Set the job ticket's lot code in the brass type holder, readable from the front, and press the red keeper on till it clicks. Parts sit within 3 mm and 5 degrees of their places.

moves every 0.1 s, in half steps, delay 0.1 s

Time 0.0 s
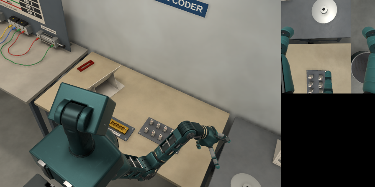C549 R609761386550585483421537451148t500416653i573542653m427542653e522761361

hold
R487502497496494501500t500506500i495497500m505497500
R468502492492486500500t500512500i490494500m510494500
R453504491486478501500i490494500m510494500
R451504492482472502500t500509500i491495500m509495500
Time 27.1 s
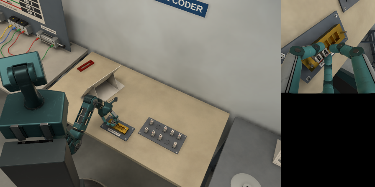C549 R484823463557576468491467406017t500482653i511506650m483510652e427797408

R500474500t500491500i509505502m492504500
R506456499t500489500i513507502m490506500
R531452490i512507502m493504501
R559458480t500495500
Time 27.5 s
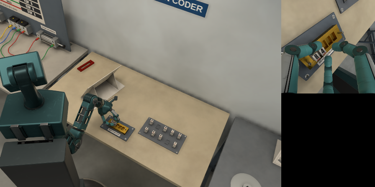C549 R484818463557576468491467406033t500474652i518511651m477514652e428797410

R584476471i504503501
R597492464
R605500462500502498500
R605498462
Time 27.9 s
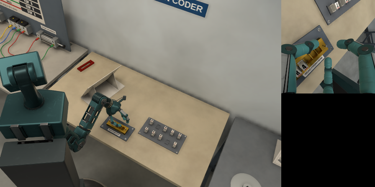C549 R500813457556576468491467406045t500469652i526515652m473516653e434796412

R603500463
R603500463500500498500
R603500463
R605500462
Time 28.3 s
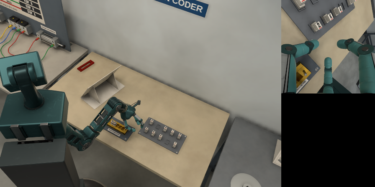C549 R524813449557575467490466406046t500469652i527515652m473516653e446792413

R605500462500502498500
R603498463
R601498463
R603498463
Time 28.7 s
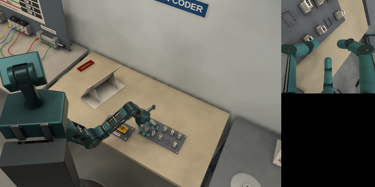C549 R543813442557575466489466407046t500469652i527515652m473516653e456788414

R603500463502500498500
R603500465
R595504466
R584508471
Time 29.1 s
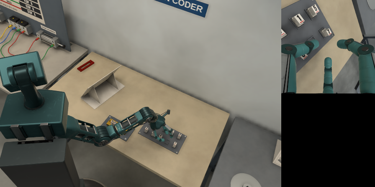C549 R565813434557575466488467407046t500469652i527515652m473516653e471780413

R555522481
R527532492
R506526499
hold
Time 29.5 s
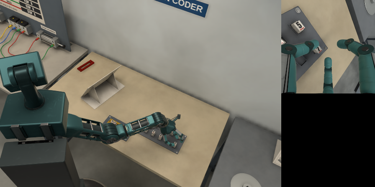C549 R578817430557575466488467406046t500469652i527515652m473516653e480772412

hold
hold
R500516502500498500500t500502500i498499500m503498500
R500528502t500508500i493496500m508496500
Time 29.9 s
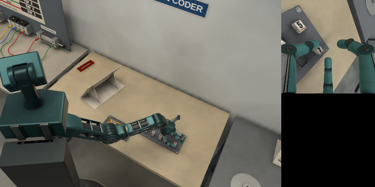C549 R578818430558574466488467406046t500469652i527515652m473516653e480772412

R500530500t500512500i490494500m511494500
R500522500t500512500i490494500m510494500
R500514500t500503499i496497498m505497498
Rt500501500i499499500m502499500
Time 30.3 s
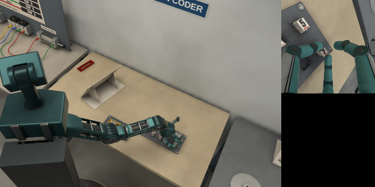C549 R578823430558574467489467406025t500480652i518511653m482510653e480772412

Rt500502499i498499499m502499499
Rt500506498i494497498m506496497
Rm507496497
Ri495497498
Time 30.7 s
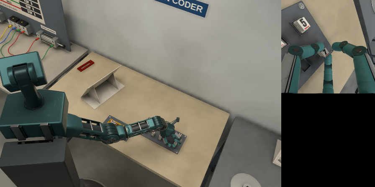C549 R578824430558574467489467406018t500482652i514508651m485509652e480772412

R498496500t500504499
R498476500
R496454501
R485432505
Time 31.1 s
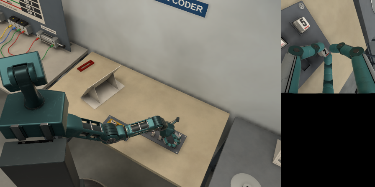C549 R578823430558574467489467406015t500482652i510506650m485509652e480772412

R466428513
R435448523
R408476531
R393494536
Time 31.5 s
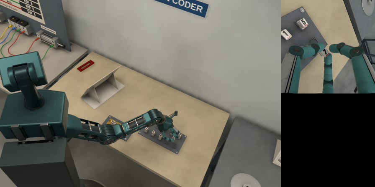C549 R568809433558575467489467406015t500482652i510506649m485508652e471779413

R393500536
R393502536
R393502536
R393502536
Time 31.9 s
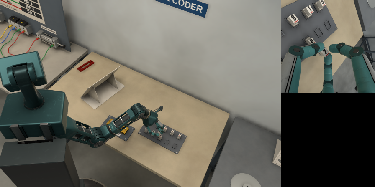C549 R549809440558574467489467406015t500482652i510506649m485508652e460786413

R393502536
R393500538
R393500538
R393502536
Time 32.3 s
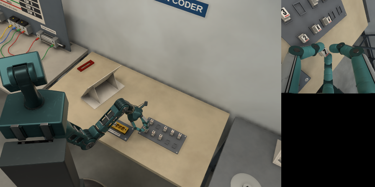C549 R527809447558574467489467406015t500482652i510506649m485508652e447792413

R395502536
R395500536500502502500
R397502535
R407514533
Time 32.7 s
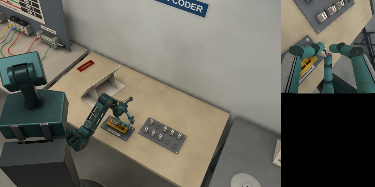C549 R505809455558575467489467406015t500482652i510506649m485508652e436795413

R424528526
R454540515
R481542506t500505498m504497498
R496528501
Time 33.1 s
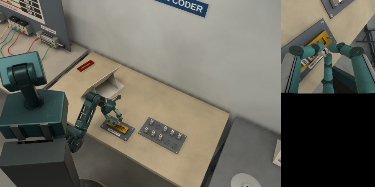C549 R489814460558575467488467406015t500482652i510506649m485508652e429797410

R500512500500500500500
hold
hold
R500502500
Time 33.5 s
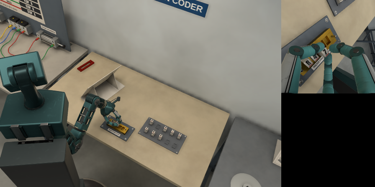C549 R488818460558575466488467406015t500482652i510506649m485509652e428797409

R500504500
R500506500
R500508500
R500508500
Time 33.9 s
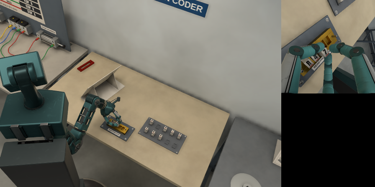C549 R488819460557575466488467406015t500482652i510506649m485509652e428797409

R500508500
hold
hold
hold
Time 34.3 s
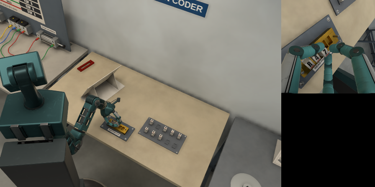C549 R488820460558575466488467406015t500482652i510506649m485509652e428797408

R500508500t500502499m502499499
R500514500t500499500m501500500
R500514500i501501500m499500500
R500510500t500498500i502501500m499501500
R500504500t500498500i503502500m498501500
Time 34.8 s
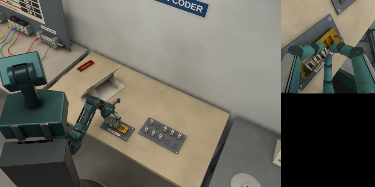C549 R489822460558575466488467406017t500480652i510506649m484509652e427797407

R500494500t500497500m497502500
R500476500t500492500i510506502m492504500
R504460499t500490500i513507502m490505500
R524452497502500502500i512507502
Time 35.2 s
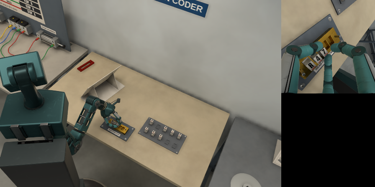C549 R489821460558575467488467406025t500477652i514508650m481511652e428797408

R548456494
R574472491500500502500i504502501
R592490490500500502500
R602498489501500504500
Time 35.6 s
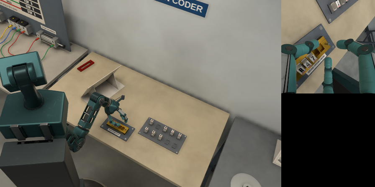C549 R500812459557576467489468406045t500469652i526515652m473515652e435795414

R602500489
R600500488502500502500
R597502486502500502500
R589504488
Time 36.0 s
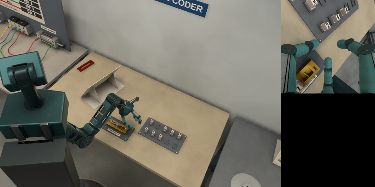C549 R518812457555577468489468406045t500469652i526515652m473516652e444792417

R576510491
R548524496
R522532498
R506522499
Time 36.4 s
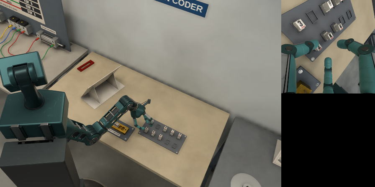C549 R534816455554578468489468406045t500469652i527515652m473516652e453788418

R500508500
hold
R498500500500500502500
hold
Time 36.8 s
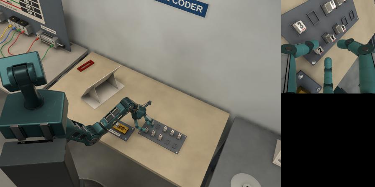C549 R535818455555578468490469406045t500469652i527515652m473516652e453788418

hold
R500514500500498500500t500503500i498499500m502499500
R500528500t500508500i493496500m507496500
R500532498t500512500i490494500m510494500
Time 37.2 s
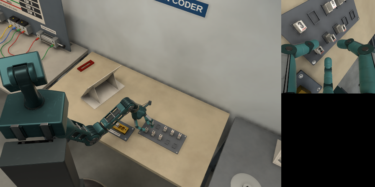C549 R535819455554578469490469406045t500469652i526515652m473515652e453788418

R500522500t500511500i490494500m510494500
R500514500t500503499i497498499m503498499
Rt500505498i493496497m506496497
Rt500501500i499500500m501500500
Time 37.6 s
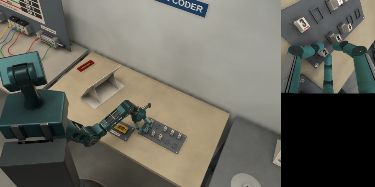C549 R535824455554578469491469406022t500481652i517510652m483510652e452789417

Rt500504499i496498499m504498499
Rt500504499i496498499m505497499
Rm506497497
R500496500
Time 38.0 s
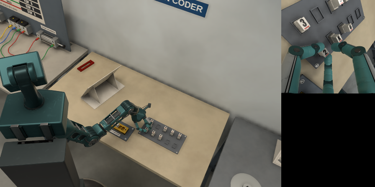C549 R535824455554578469491469406018t500482652i513508651m484509652e452789417

R500478500t500504498i498499499
R498458500m505497498
R490436500
R474428501
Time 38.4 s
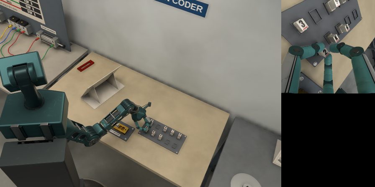C549 R535820455554578469491469406015t500482652i510506650m485509651e452789417

R444446505
R415472505
R399490506
R395496507
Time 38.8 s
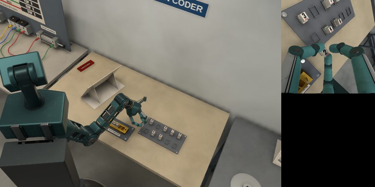C549 R524809456554578469491469405015t500482652i510506650m485509652e448790418

R395500507
R399504506
R413518505
R429532504
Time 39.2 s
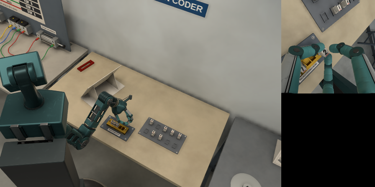C549 R500809457555578469491469405015t500482652i510506649m485509652e434795413

R458540502500502502500
R484540501
R498528500
hold
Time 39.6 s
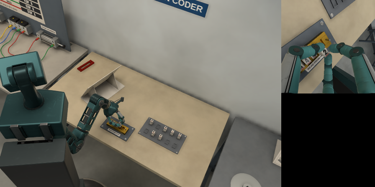C549 R493817458554578469490469405015t500482652i510506649m485509652e430797409

hold
hold
R500502500
R500506500498502500500
R500508500
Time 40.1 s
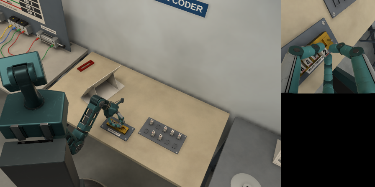C549 R493817458554578469490469405015t500482652i510506649m485509652e430797409

R500508500
R500508500
R500508500
hold
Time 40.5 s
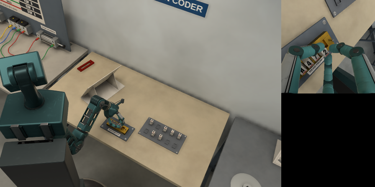C549 R493819458553578468489468406015t500482652i510506649m485509652e430797409

R500502500
hold
hold
R500508500t500502499m503499499
R500514500t500501500m501500500
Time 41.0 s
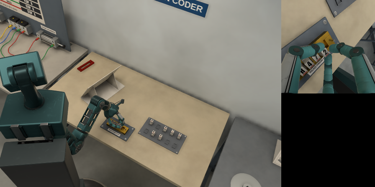C549 R493820458553578467489468406015t500482652i510506649m485509652e430797408

R500514498t500499500i501501500m499500500
R500510500t500498500i502501500m498501500
R500504500t500498499i503502500
R500494500t500497500m498501500
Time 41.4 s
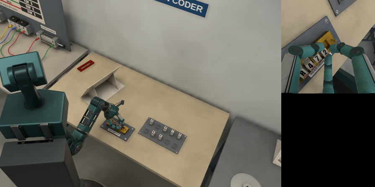C549 R493822458553578467489468406017t500481652i511506649m483510652e429797407

R500474500t500491500i510506501m492504500
R504458501t500490501i513507503m491505501
R529452500i512507503
R557458499
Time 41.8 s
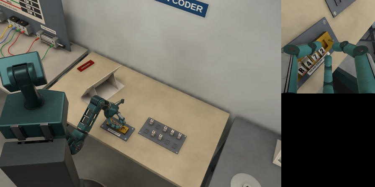C549 R494817458553578468490468406037t500471652i521512651m476514652e432796410

R584474499t500498500i504502501m498501500
R598490500500500498500
R606500499
R606500499499498496500
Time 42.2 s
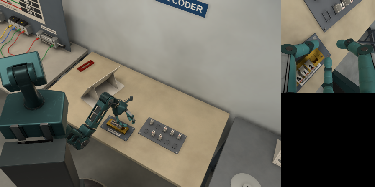C549 R509812458553578467489468406045t500469652i526515653m474515653e439794415

R604500501499498496500
R604500501499498496500
R606500501499500496500
R606502499499500496500
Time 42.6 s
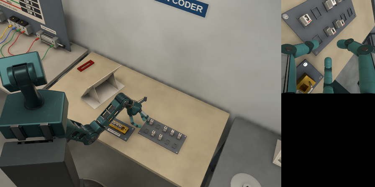C549 R530812458555577467489467406045t500469652i526515653m473515653e452788420

R606502499499498496500
R604502499
R596504501
R582510502
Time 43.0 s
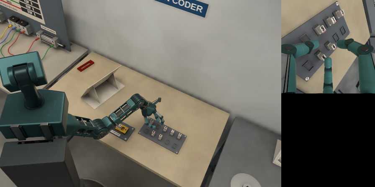C549 R553812457556575466489466407045t500469652i526515653m473515653e466779424

R553522501
R525532503
R506526501
hold
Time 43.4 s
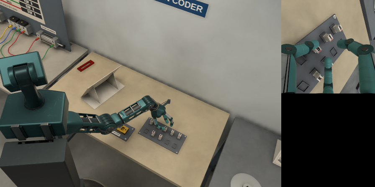C549 R565817457556575466489466407045t500469652i526515653m473515653e474771426

hold
R498516502t500502500i497498500m503498500
R498530502500498500500t500508500i492496500m507496500
R498532500t500511500i489494500m511494500
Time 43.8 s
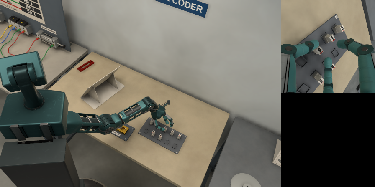C549 R565819457557575467489467406045t500469652i526515653m474515653e474771425

R500522500t500511500i494496500
R500512500t500505500i495497500m505497500
R500504500t500502500i499499499m501499499
Rt500503499i494496498m505497498
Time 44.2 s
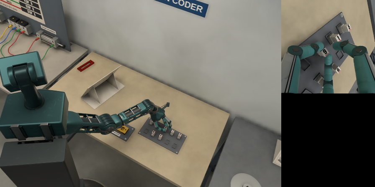C549 R565824458557575467490467406022t500481652i517510653m483510653e474771425

Rt500504498i493496497m507496497
hold
Rt500504498i496498498
R500496500
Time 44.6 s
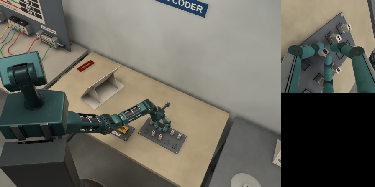C549 R565824458557575467490467406016t500481652i511506650m485508652e474771425

R500478500
R498454500
R486434501
R467428499
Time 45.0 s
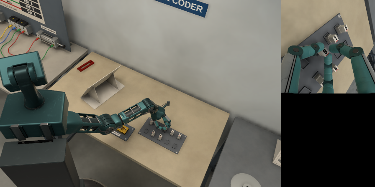C549 R565819458557575467490467406014t500481652i510506649m485508652e474771425

R434448497
R407474496
R391494498
R391498498
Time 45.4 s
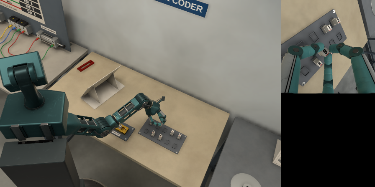C549 R553809457557575468490467406014t500481652i510505649m485508652e466779423

R389502496
R391502496
R391502496
R389500498
